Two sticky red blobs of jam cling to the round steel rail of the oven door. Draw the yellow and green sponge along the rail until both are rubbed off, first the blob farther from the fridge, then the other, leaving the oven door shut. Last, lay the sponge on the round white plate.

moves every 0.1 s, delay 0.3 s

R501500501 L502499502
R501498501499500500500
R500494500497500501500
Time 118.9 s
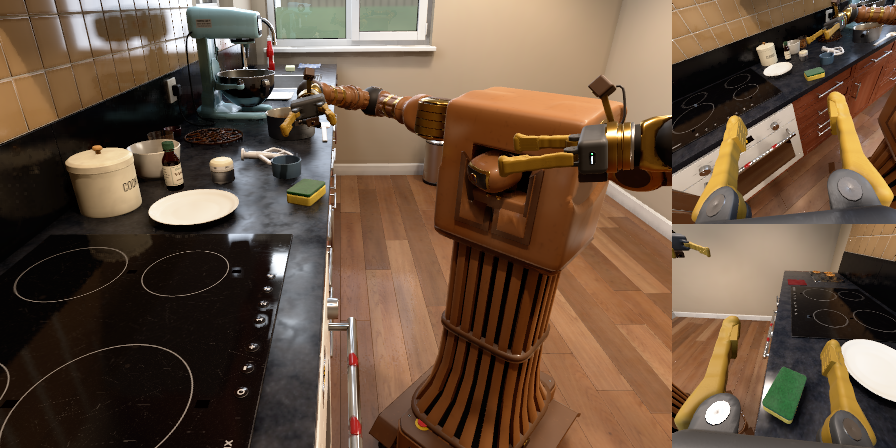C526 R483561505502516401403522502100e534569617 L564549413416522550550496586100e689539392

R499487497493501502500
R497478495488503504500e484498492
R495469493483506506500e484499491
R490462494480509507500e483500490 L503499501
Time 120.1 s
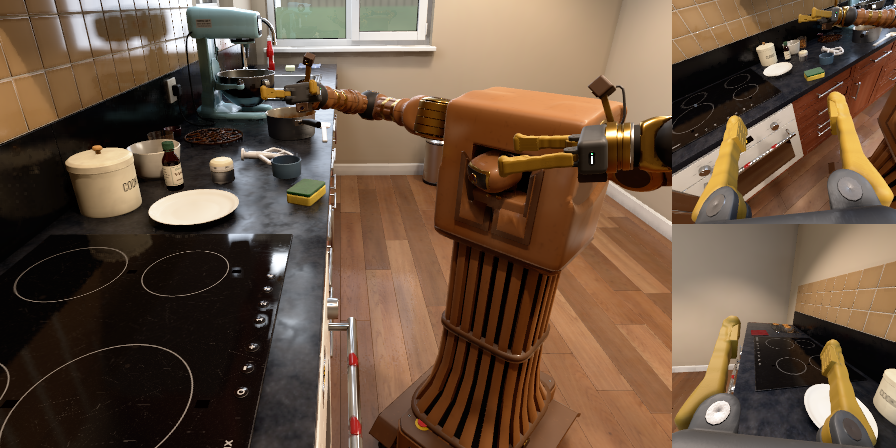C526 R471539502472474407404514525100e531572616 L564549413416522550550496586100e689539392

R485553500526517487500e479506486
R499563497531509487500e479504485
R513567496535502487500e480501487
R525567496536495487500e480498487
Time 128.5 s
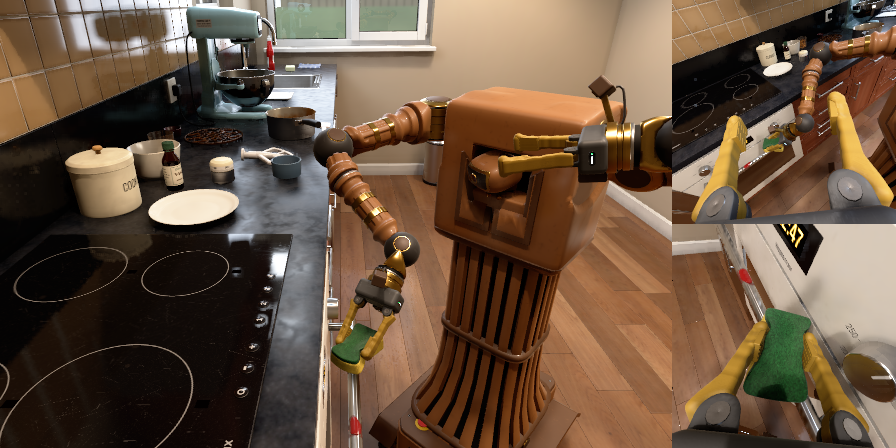C526 R505642407453560436419500559039e501571502 L564549413416522550550496586100e689539392

R501508484
R502507482
R501507493
R501507506
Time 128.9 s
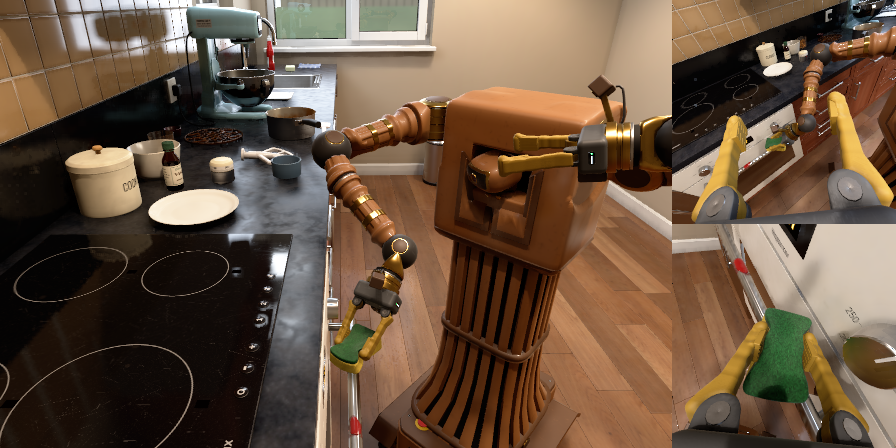C526 R505645408453560435419500559039e501573502 L564549413416522550550496586100e689539392

R501506518
R501506525500501501500
R502505527501501508500
R502504524501501515500
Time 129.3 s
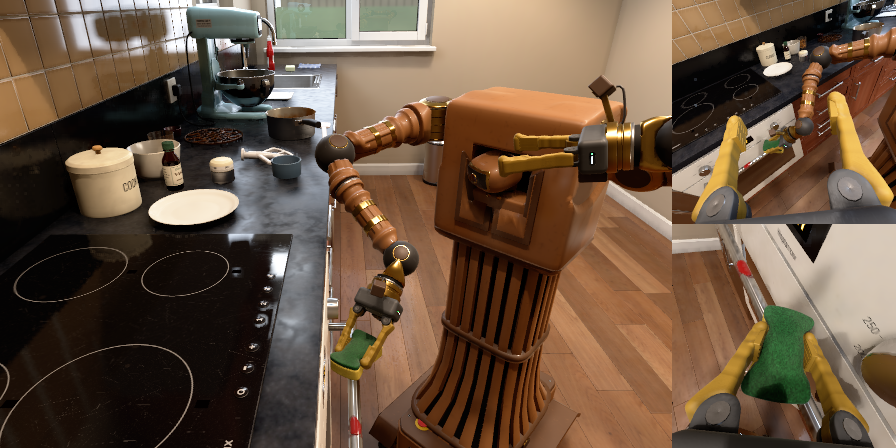C526 R505646406453560435419500559040e502574501 L565549413416522550550496586100e689539392

R503503509501500521500
R504503492500500523500
R504502477500500525500
R504501469500500524500
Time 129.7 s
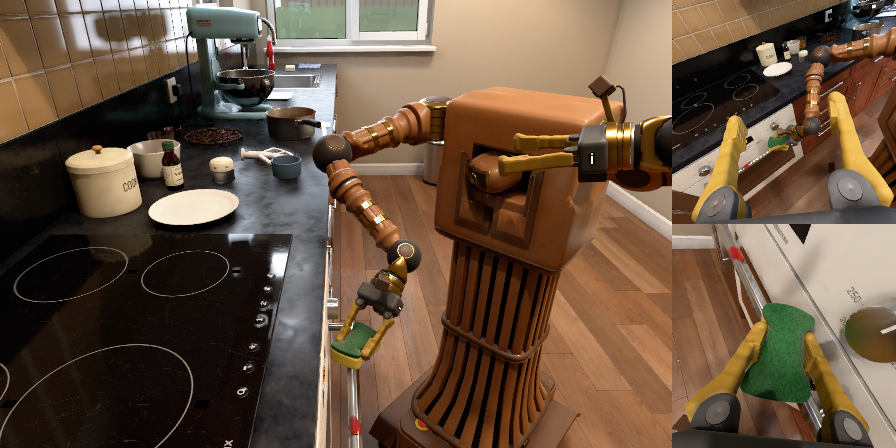C526 R506647413447555436420492560040e500575503 L565549413416522550550496586100e689539392

R503501467500500517500
R502500472
R501500491
R500501511500500500500
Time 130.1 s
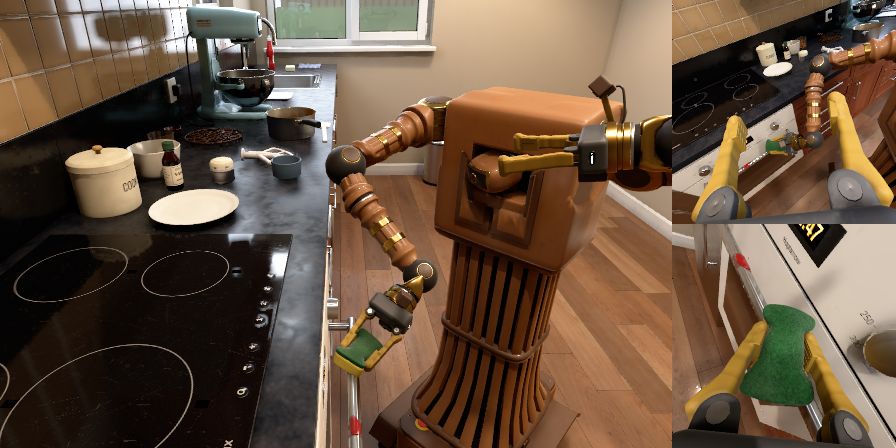C526 R507647405433538436425469559040e510580491 L565549413416522550550496586100e689539392

R498501528500500492500
R497502537500501485500
R496501540500501479500
R496502535500501476500
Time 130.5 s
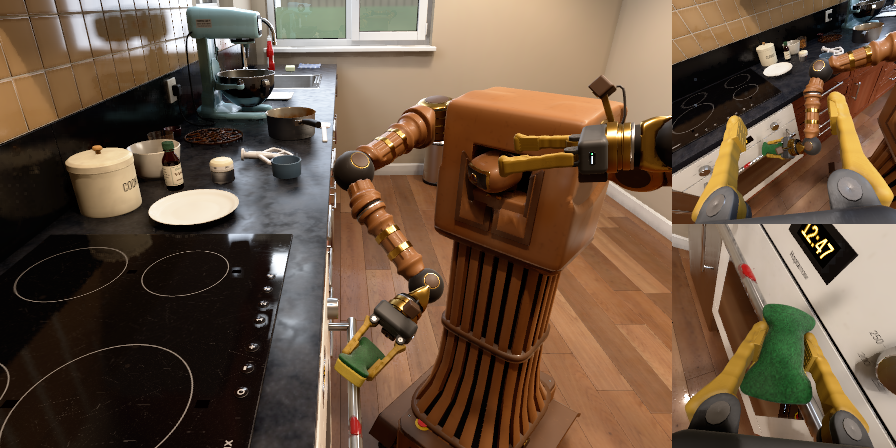C526 R507647403433536436426467559040e512581489 L565549413416522550550496586100e689539392

R496502513501500475500
R497502488501500476500
R498502467501500480500
R498501456500500485500
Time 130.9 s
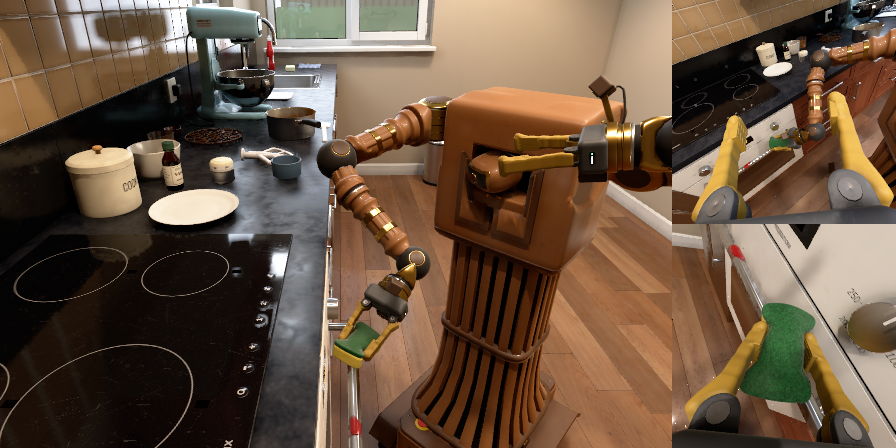C526 R506647414442550436421485560040e503577500 L565549413416522550550496586100e689539392

R500501453500499491500
R501499455500498496500
R502491457500496499500
R502482458499494501500
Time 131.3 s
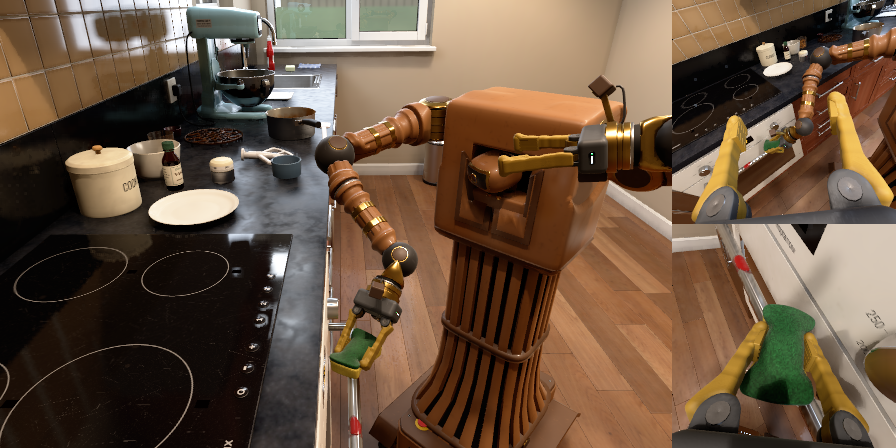C526 R505647402455562436420503560040e503575499 L564549413416522550550496586100e689539392

R503477458499492502500
R503479458499491503500
R504487461500491503500
R504495464500492503500
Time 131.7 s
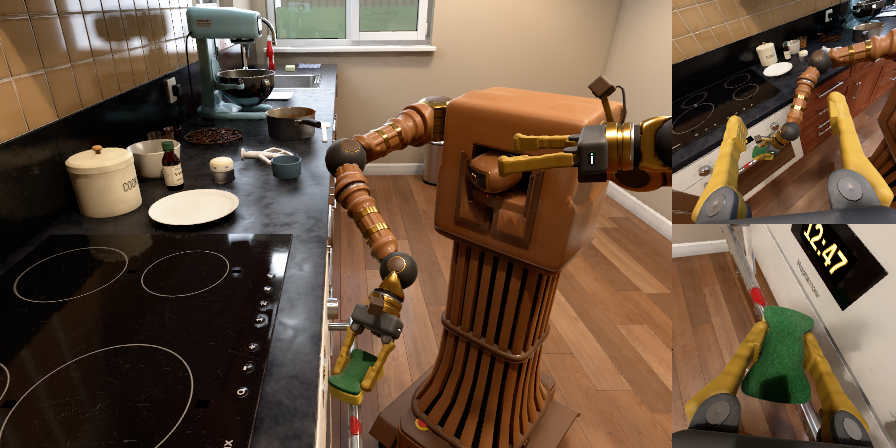C526 R505644390458562434417503556039e508574493 L564549412416522550550496586100e689539392

R504501471500493502500
R504504478500495501500
R503506484500496500500
R503507489500497500500
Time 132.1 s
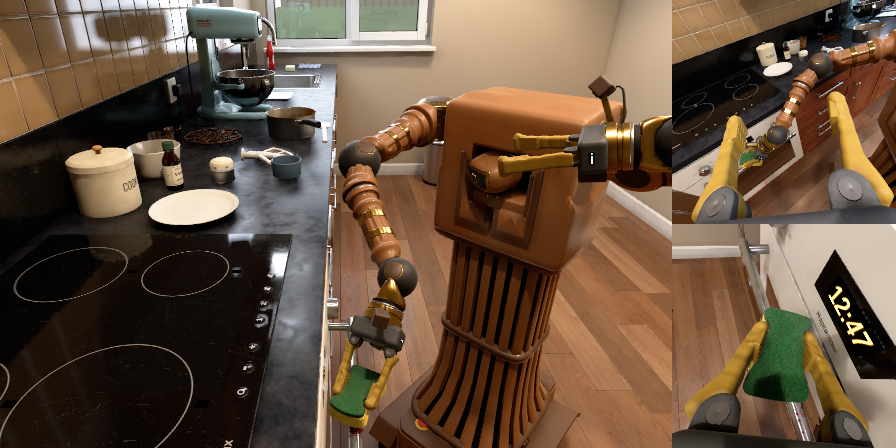C526 R505641376462561430412500548039e515573485 L564549413416522550550496586100e689539392

R502507500500499500500
R502507512500501500500
R501507522499503500500
R501508524500504500500
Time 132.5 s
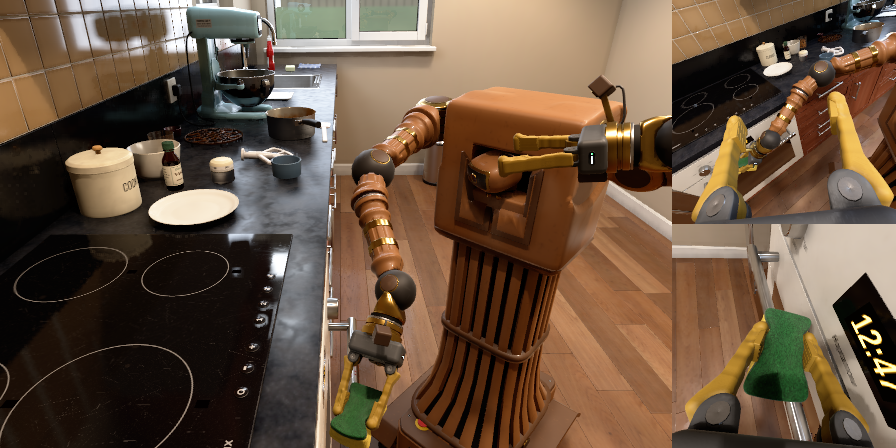C526 R505643369465561429410500544039e523577479 L564549412416522550550496586100e689539392

R502508515500502500500
R502508503501500500500
R503508493501498500500
R503506488501497501500
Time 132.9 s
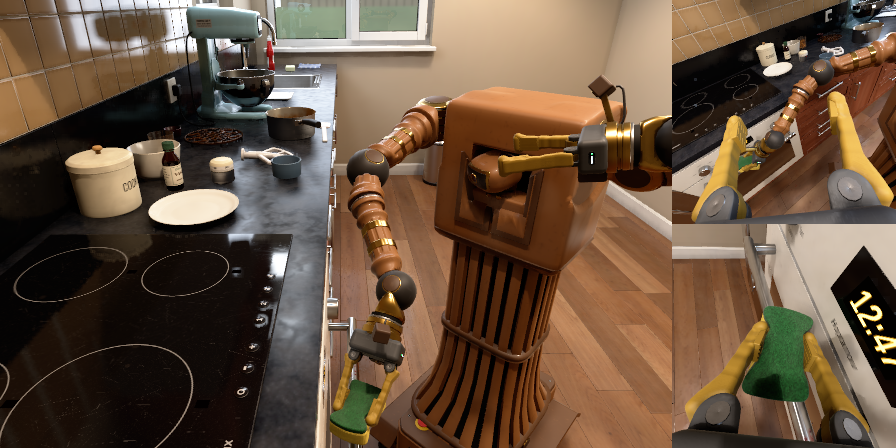C526 R505645373463560429411500546039e520577482 L564549413416522550550496586100e689539392

R504504486501497508500
R505503489501498515500
R506502500500499521500
R506501512500501524500
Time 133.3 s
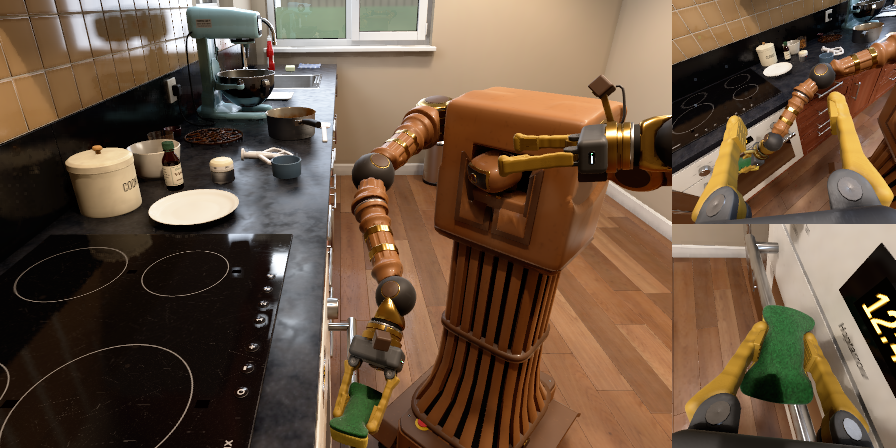C526 R505647370464560429410499545040e522579480 L565549413416522550550496586100e689539392

R505501522499503525500
R504501527498504524500
R503501529498504517500
R501500526498504509500
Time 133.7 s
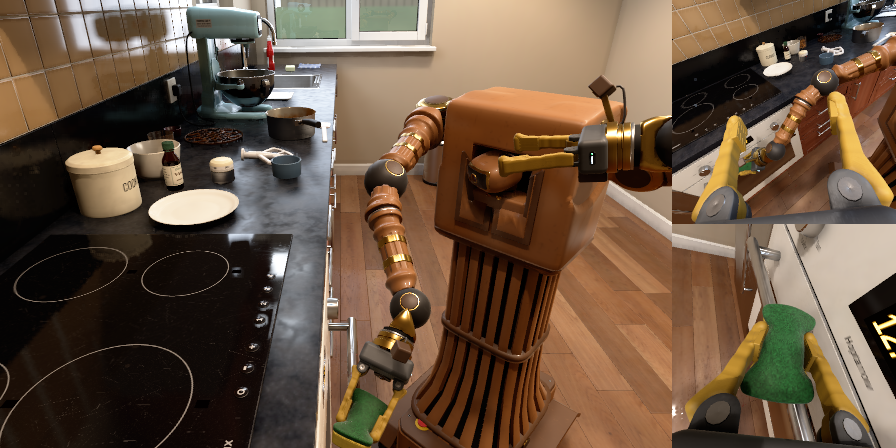C526 R506647369452551429413479544040e529582476 L564549413416522550550496586100e689539392

R500500513499502503500
R499501498501500500500
R499502486502498493500
R498501480503497485500
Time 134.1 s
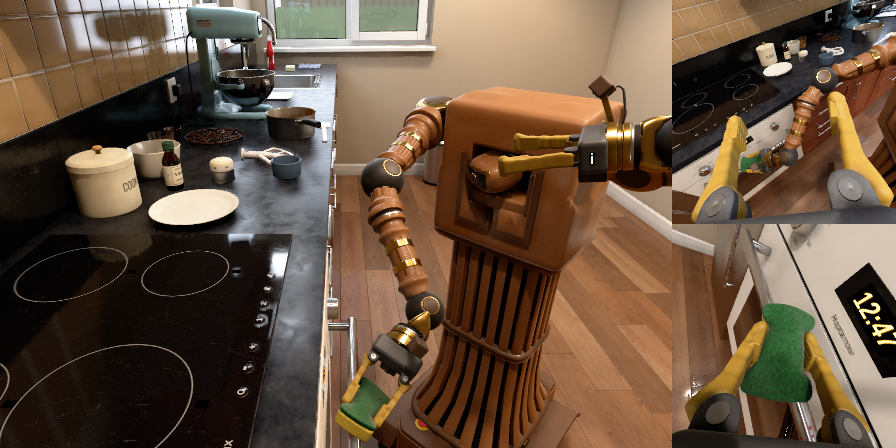C526 R507647376441540430419465547040e527581477 L565549413416522550550496586100e689539392

R498501479503497479500
R499500484502497476500
R499501499500499475500
R498501517499501475500
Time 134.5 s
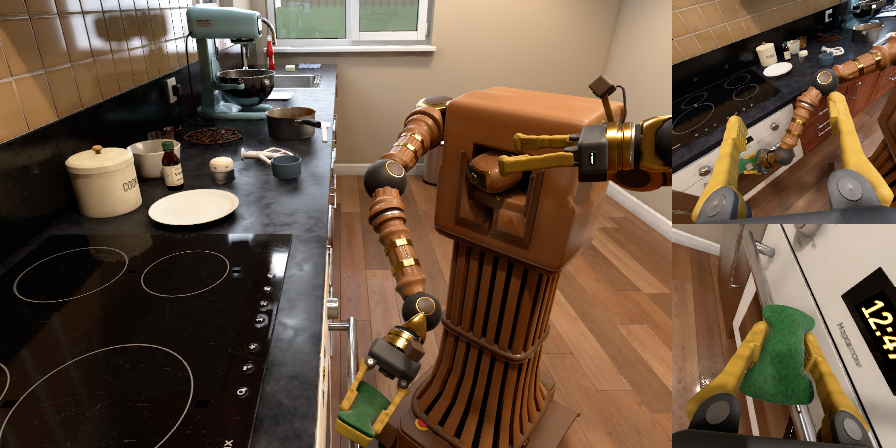C526 R506647371446546430416471545040e529582476 L565549413416522550550496586100e689539392

R498501532499504480500
R498502541500506485500
R499502544500507491500
R499502545500508495500e476497520
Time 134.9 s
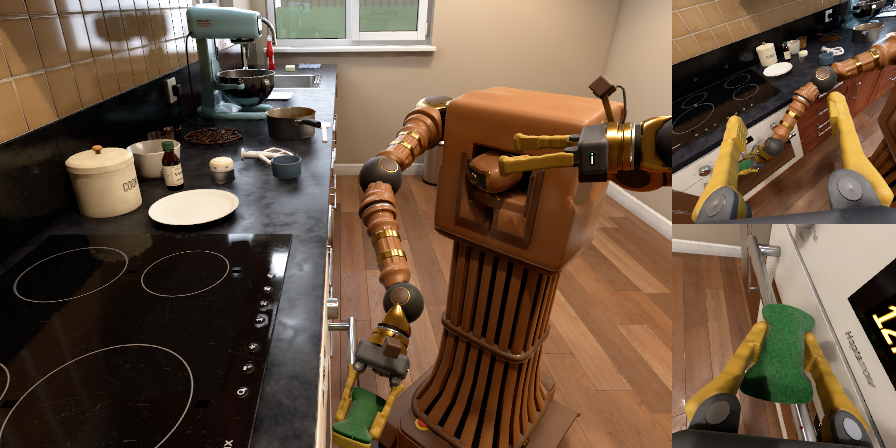C526 R505647371462559429411498545040e523579480 L564549413416522550550496586100e689539392

R500503542501508498500
R500503538501507499500
R501503527
hold
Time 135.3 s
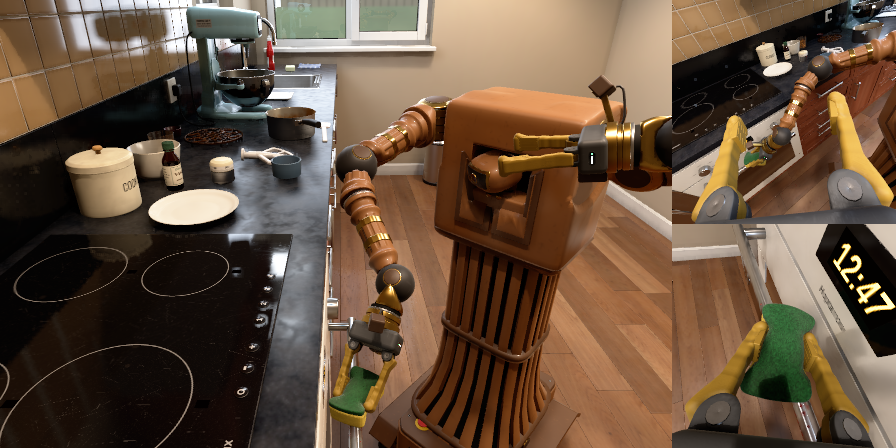C526 R505647383462561431414505552040e514576487 L564549413416522550550496586100e689539392

hold
R501502504501501500500
hold
hold
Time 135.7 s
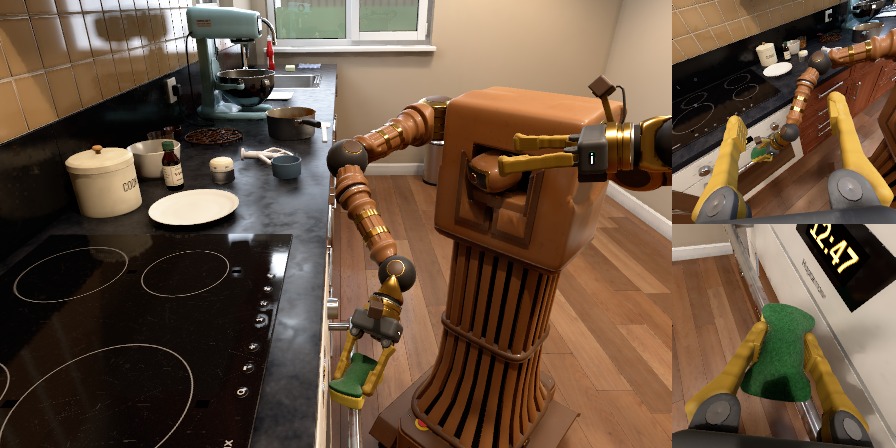C526 R505647390459562433417505556040e509575492 L564549413416522550550496586100e689539392

hold
hold
hold
hold
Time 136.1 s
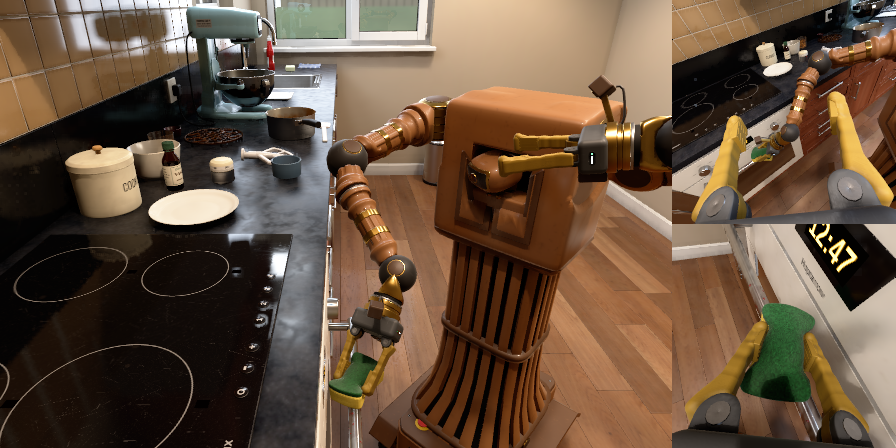C526 R505647390459562433417505556040e509575492 L565549413416522550550496586100e689539392

hold
hold
hold
hold
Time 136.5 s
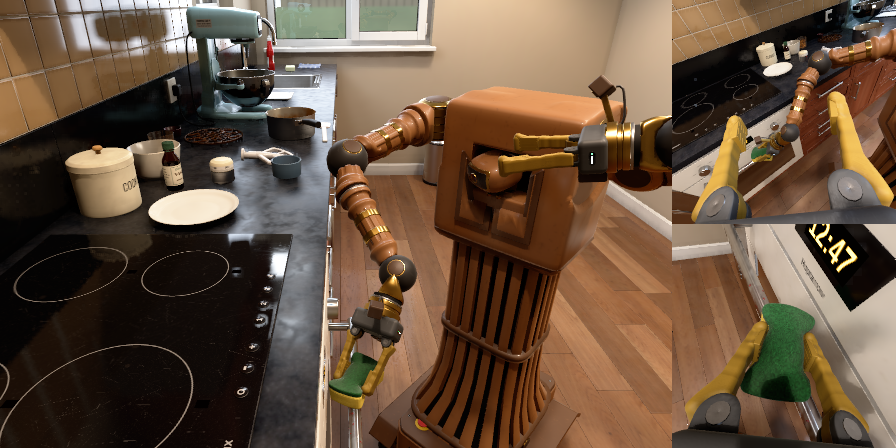C526 R505647390458562433417505556040e509575492 L565549413416522550550496586100e689539392

hold
hold
hold
hold
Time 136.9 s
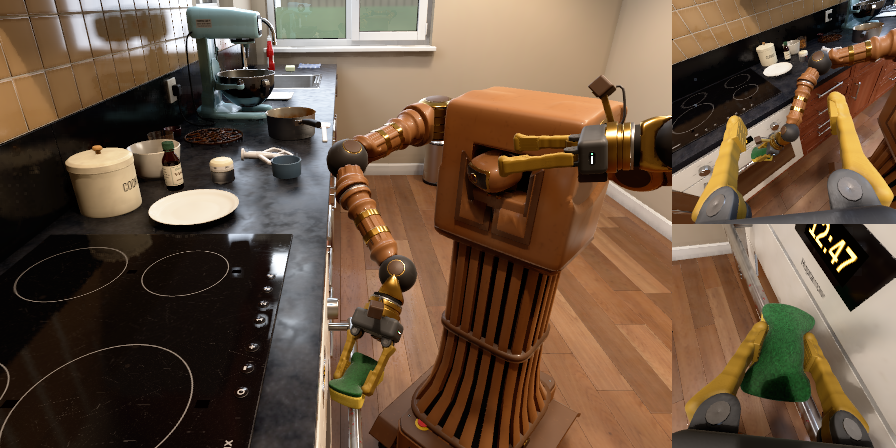C526 R505647390458562433417505556040e509575492 L564549413416522550550496586100e689539392

hold
hold
hold
hold
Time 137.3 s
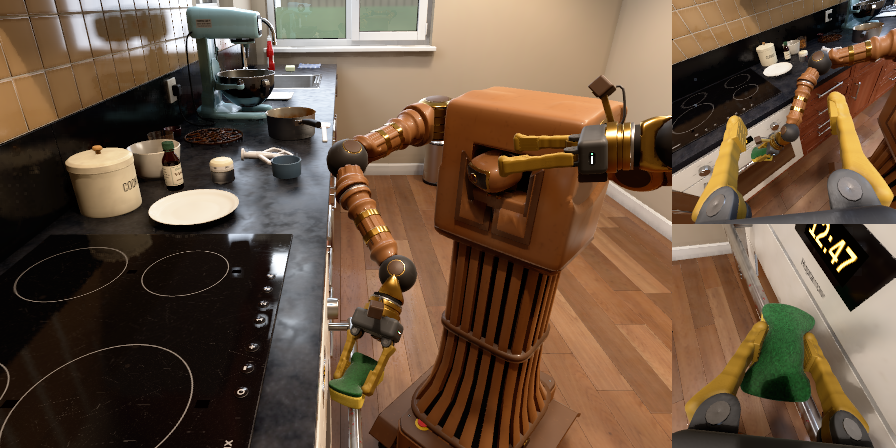C526 R505647390458562433417505556040e509575492 L564549413416522550550496586100e689539392

hold
R507492506
R514480510
R519464516
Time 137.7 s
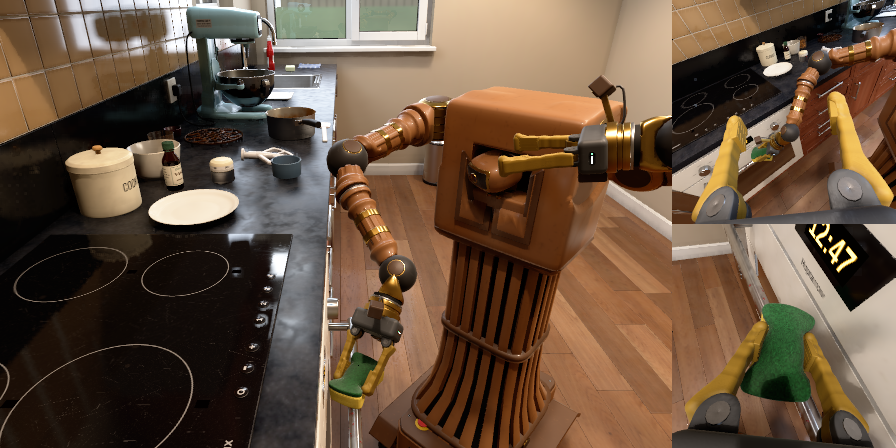C526 R505647390458562433417505556040e509575492 L564549413416522550550496586100e689539392

R520451521
R517444526
R513440529
R509438531501502501500
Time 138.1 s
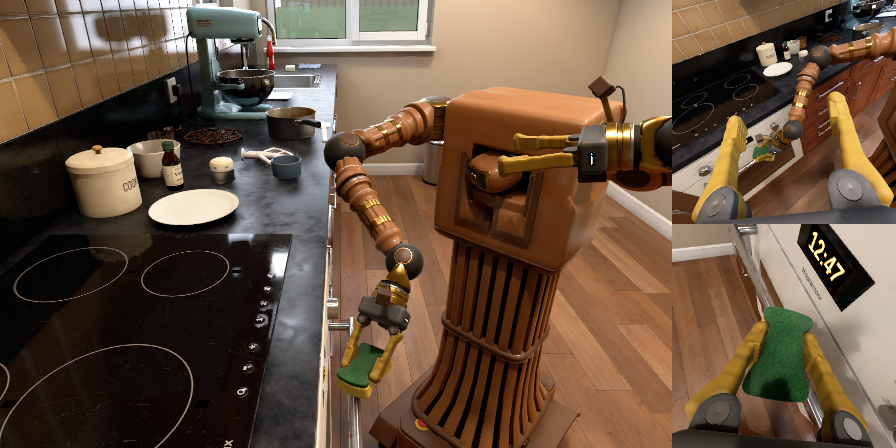C526 R510637394459562433417505556039e506568494 L564549413416522550550496586100e689539392

R506438533501504501500
R504438534501505501500
R502438534501506501500
R498440536501506501500
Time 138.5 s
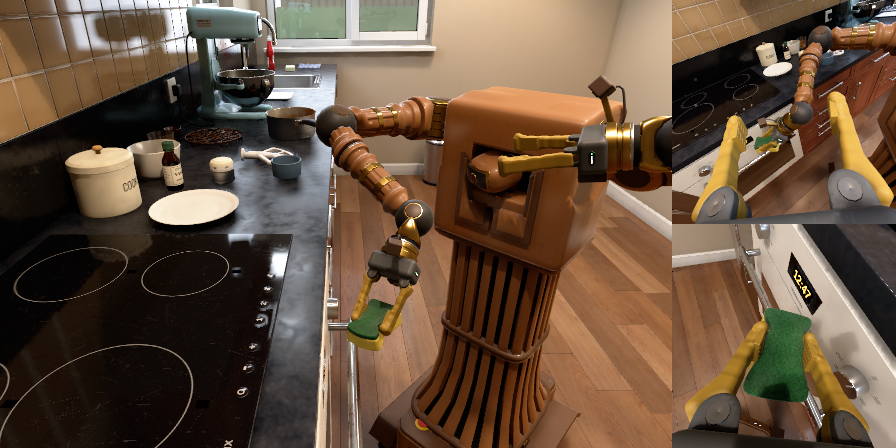C526 R513620402458562434418505557039e503557499 L564549413416522550550496586100e689539392

R492442538500506501500
R481449540500506501500
R469457542501506501500
R458470542501506500500
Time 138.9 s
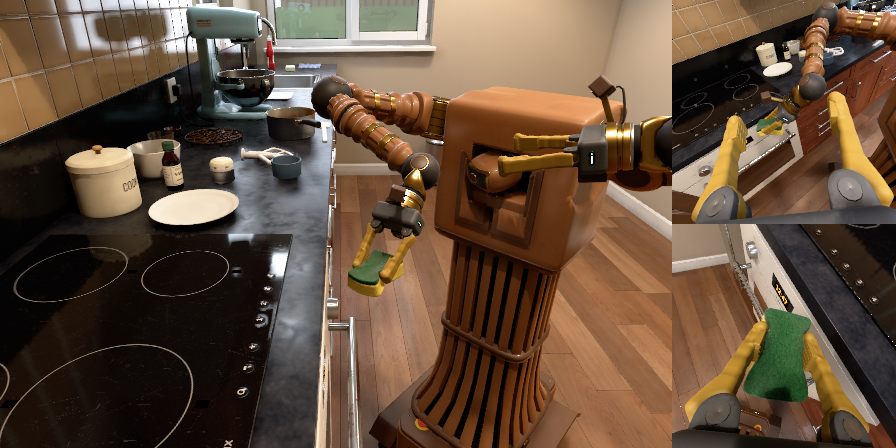C526 R513600413453562437421504562039e501543508 L564549413416522550550496586100e689539392

R449481540501506500500
R444490539500506500500
R441496537500506501500
R440498536500506501500
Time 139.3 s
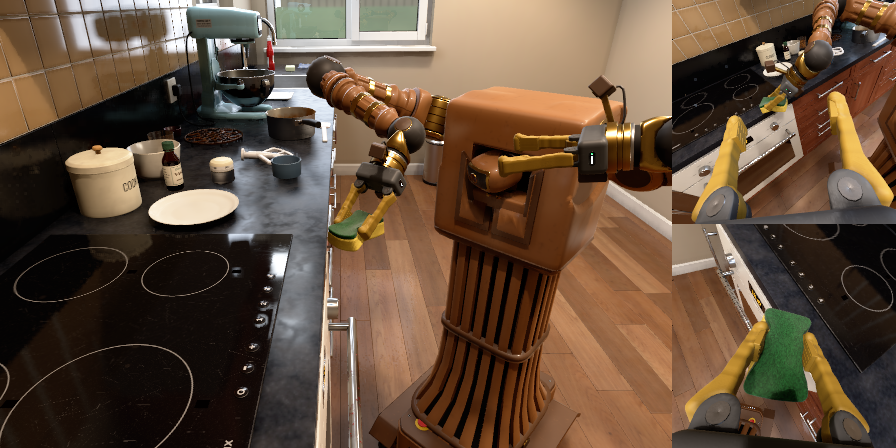C526 R503587427449561440425503566039e498535523 L565549413416522550550496586100e689539392

R440499536501506501500
R440499535501506501500
R441499536500506501500
R440499536500506501500
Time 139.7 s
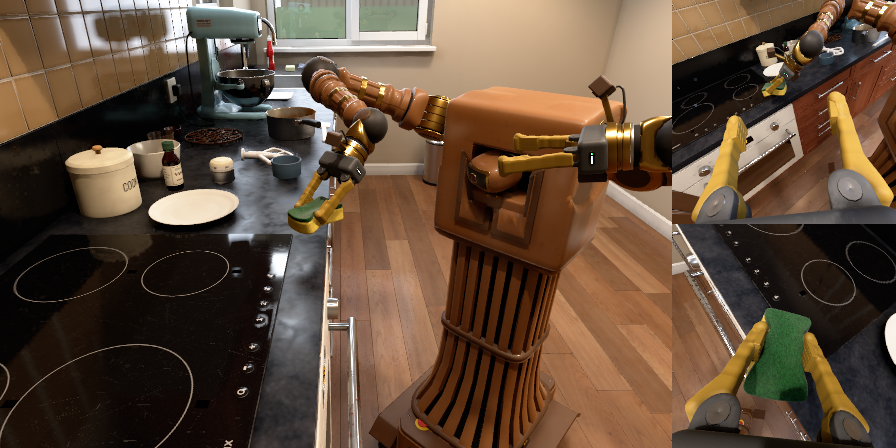C526 R483586439445561443430503571039e494537541 L564549413416522550550496586100e689539392

R441500536500506501500
R440499536500506501500
R441499535500506501500
R440499536500506501500
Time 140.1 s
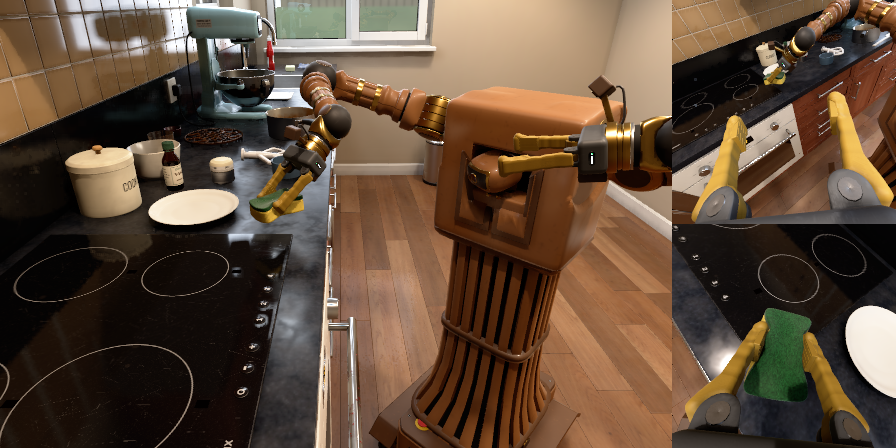C526 R463586451441561447435502576039e493541556 L564549413416522550550496586100e689539392

R441499536500506501500
R441500536500506501500e498510502
R442502535500505501500e497511498
R445508534
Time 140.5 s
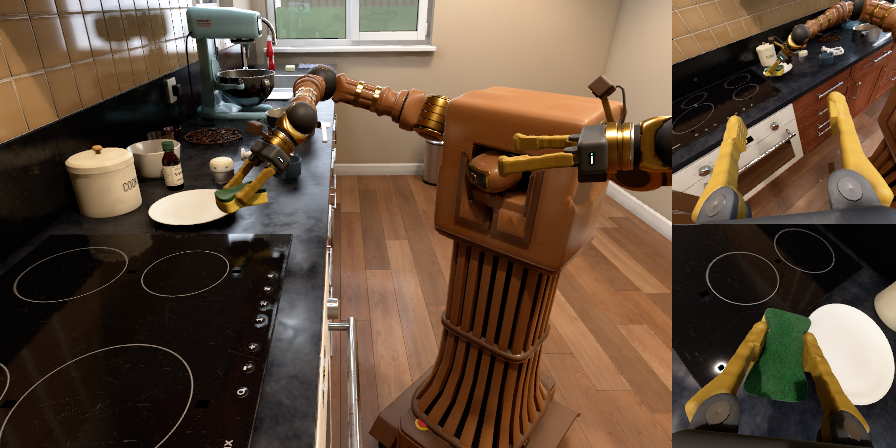C526 R443586462437561452440501580039e494545565 L564549413416522550550496586100e689539392

R450514531500502501500
R460521525
R471525519
R482525513
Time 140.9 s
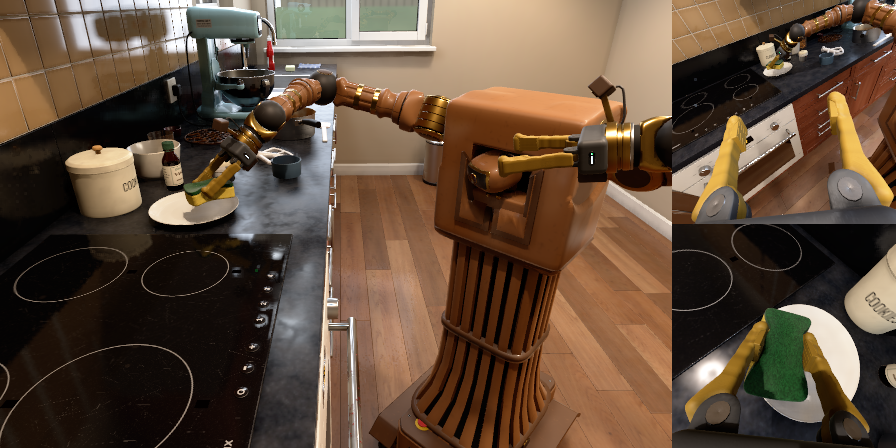C526 R424587474435561455443501583039e494549570 L564549413416522550550496586100e689539392

R490522509
R496514505
hold
hold
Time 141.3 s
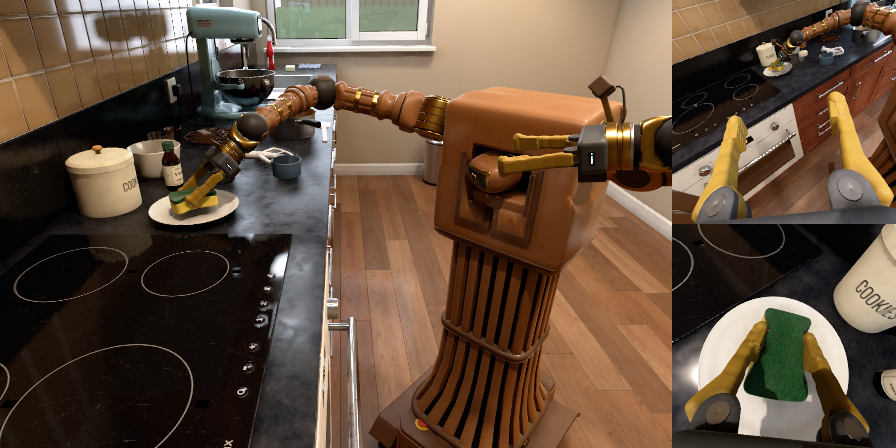C526 R414596480434560455444500583039e494552571 L564549413416522550550496586100e689539392

hold
hold
hold
hold
